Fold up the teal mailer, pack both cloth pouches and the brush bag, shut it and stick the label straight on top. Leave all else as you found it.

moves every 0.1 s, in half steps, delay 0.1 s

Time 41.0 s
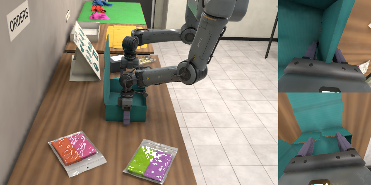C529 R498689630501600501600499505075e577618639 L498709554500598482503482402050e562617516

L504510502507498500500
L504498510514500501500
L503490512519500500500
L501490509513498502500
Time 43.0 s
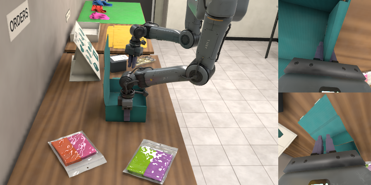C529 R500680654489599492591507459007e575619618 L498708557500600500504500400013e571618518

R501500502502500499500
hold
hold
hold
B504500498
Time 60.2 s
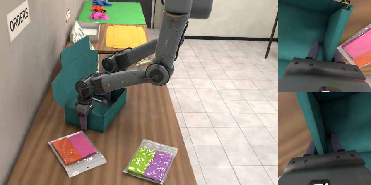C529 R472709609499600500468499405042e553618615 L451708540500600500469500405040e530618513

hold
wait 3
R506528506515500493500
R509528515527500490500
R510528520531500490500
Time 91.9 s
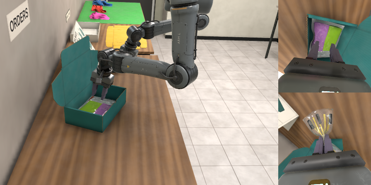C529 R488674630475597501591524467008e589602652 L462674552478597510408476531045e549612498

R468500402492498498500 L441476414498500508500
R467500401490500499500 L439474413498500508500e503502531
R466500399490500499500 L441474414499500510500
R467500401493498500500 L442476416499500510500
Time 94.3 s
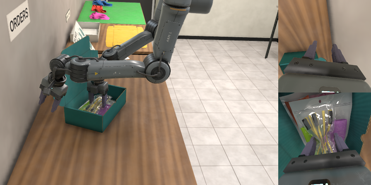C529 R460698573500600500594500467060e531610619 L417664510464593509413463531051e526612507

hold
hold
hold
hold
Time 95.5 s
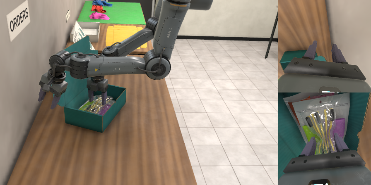C529 R460695573500600500594500467060e532607618 L417661510464593509413463531051e526609508

hold
hold
R500454500 L500496507
R502410503500500500490 L498492513501500497500
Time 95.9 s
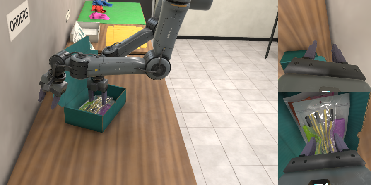C529 R461694573500600500594500467060e532607619 L417661510464593509413463531051e526609508

R508406528501500502500 L498492515500500496500
R514424557502500503500 L497492514500500496500
R521448583502500508500 L498492513500500496500
R525468598502500508500 L499492514500500496500
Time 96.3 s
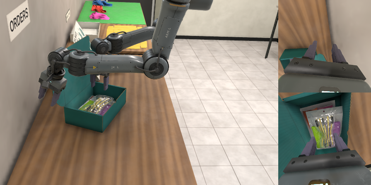C529 R462676579498600501594502467060e540609625 L416659513466594509412465531051e524609509

R527476605504500507500 L498492513500500496500
R524478605505500509500 L498492513
R524478605504500510500 L497492511501500497500
R526478604502500508500 L499492510500500496500
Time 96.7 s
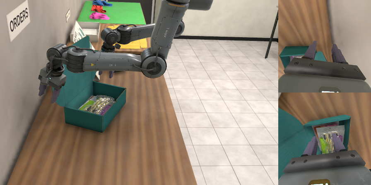C529 R468669604490599503594510467050e554610638 L416657517469595509411468531051e522608510

R525478602502500508500 L497492511
R523478603504500510500 L497494511501500497500
R522476604505500509500 L499496510501500497500
R509474598505500509500 L499494510501500497500
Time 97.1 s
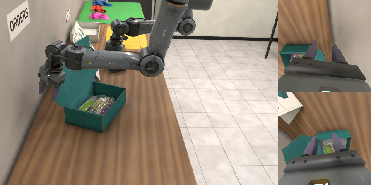C529 R474664627484599505593517468050e570608642 L415656519471595509410470531051e521608511

R468468571505500511500 L498494508499500498500
R428464544505500511500 L498494508499500498500
R411464524504500510500 L497494507501500497500
R420470511503500505500 L497494507501500497500
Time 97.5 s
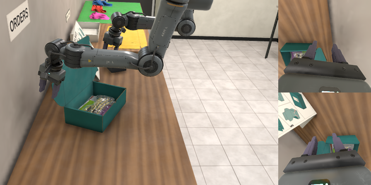C529 R465657641476597508591525469050e570608639 L415654521473596509409471531051e520608512

R455484504502500503500
R487494501
L503502501
hold
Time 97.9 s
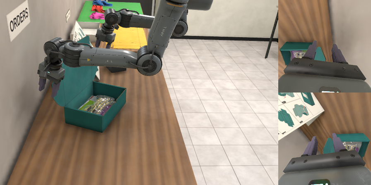C529 R457654642474596509591528469050e561609640 L415654521474596509409472531051e519607512

R497500495 L501500506
R478502469498498497500 L511500533498498497500
R462502441498496492500 L520500563498496492500
R464498438498498492500 L519498566498496492500
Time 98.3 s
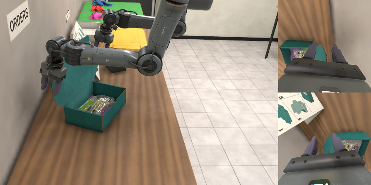C529 R454654637476597508592526470050e558610640 L417654527476597508408474531051e519607512

R485498446498498492462 L522498552498498492462
R512502462498500492500 L532502525498500492500
R527502479497500495500 L533502501499500494500
R533504489 L534502491
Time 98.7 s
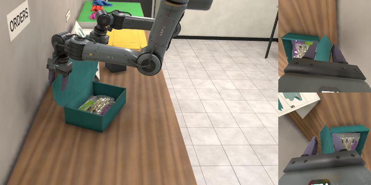C529 R452654627481598506593520470050e550610638 L423654535481598506407480530051e520608513

R530504491 L530504491
R518502496 L518504496
L506502499
hold
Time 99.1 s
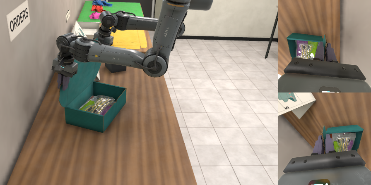C529 R457655625481598506593519470012e556610638 L428654534482598506406481530013e525609513

R500500500502500499488 L499500498500500500487
hold
hold
R502500499500500500500
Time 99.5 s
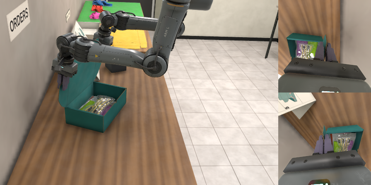C529 R457655626482598506593519470007e555610638 L428654534482598506406481530013e525609513

hold
R500500500
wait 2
R506502499498514501500 L507502500502488499500
R511504495494528501500 L515504498504474500500
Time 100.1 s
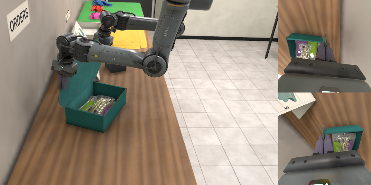C529 R457655625482598506594519470007e555610638 L427654533482598506406481529007e525609513

R515504493494530501500 L521504499506468499500
R511504495494530501500 L522504501506466499500
R510504496494530501500 L523504503506464499500
R510504494494530501500 L523504503508464498500
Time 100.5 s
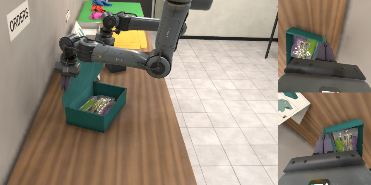C529 R460655624482598506585518450007e558610639 L431655533481598505402481507007e529609512

R510504494493530504500 L524504504508464498500
R507504493493530504500 L523504507506464499500
R506504494494530501500 L524504509506464499500
R505504492494530501500 L522504510508464498500
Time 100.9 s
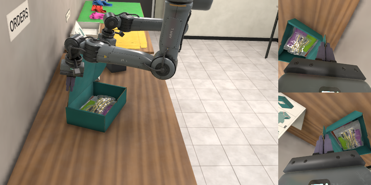C529 R462656623482598506573518434007e560609641 L435655533481598505403482483007e534610510

R505504492492530502500 L523504511508464498500
R503504493492530502500 L523504511506464499500
R502504492492530502500 L522504512506464499500
R502504492492530502500 L521502515506464499500
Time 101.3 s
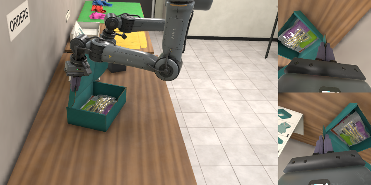C529 R463656622482598505555514417007e561609642 L441656535481598504413485453007e538610508

R502504492492530502500 L521502515506464499500
R501504490494530501500 L521502515508464498500
R498504489494528501500 L519502516508464498500
R498504489494528501500 L518502517507464500500
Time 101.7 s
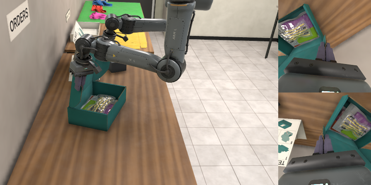C529 R464657619482598504534511407007e560609643 L445657537482598504429489430006e540610506

R498504489492530502500 L518502517507466500500
R498504489492530502500 L516502518507466500500
R498504489494530501500 L513502520506464499500
R495502489494530501500 L513500520506464499500
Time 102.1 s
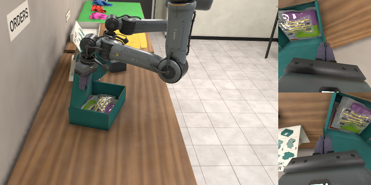C529 R464657617481598504513506401007e560609643 L449657541481598503451494413006e541610503

R495502489494530501500 L513500520506466499500
R495502489494530501500 L510500520507466500500
R495502489494528501500 L508500521507466500500
R497504488493528504500 L510502520507466503500
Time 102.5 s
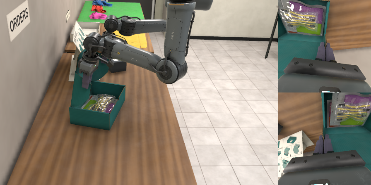C529 R464657615481598504493502400007e557609644 L451657544482598503473498404006e540610501

R511514487496524517500 L517512513508474514500
R525524487501516528500e537488541 L529522506510484527500e571496494
R534532491502506534500e545484547 L538530500508492533500e599490500
R534536493504500533500e544482546 L534532498505498535500
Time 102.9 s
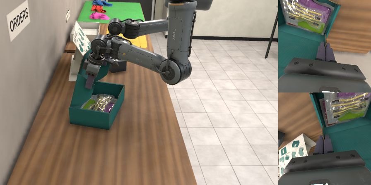C529 R464659612473596505474498403007e560608649 L454659547474596504494503400007e546610500

R531538497505498532500e538484535 L528534497503502536500
R528540497505496532500e536488520 L527536495503504536500
R528542497508496533500e531490512 L525538492503506536500e564476477
R525542499510494531500 L522538494501508537500
